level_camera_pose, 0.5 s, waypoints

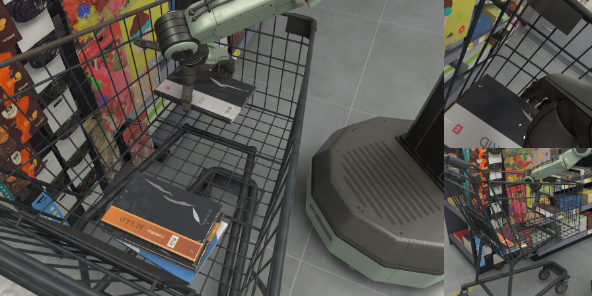R -49 625 701, -3 100 1, 48 1 88, 115, tips 19 -20 144, 28 132 145, 5 133 145, -17 131 143. Camera 1227, 0 78 63, 100 0 0
R488656425497600501548501588115t500500500i500500500m500500500r500500500

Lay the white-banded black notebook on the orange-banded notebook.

R488655425t498509502i500490503m500497501r500494502
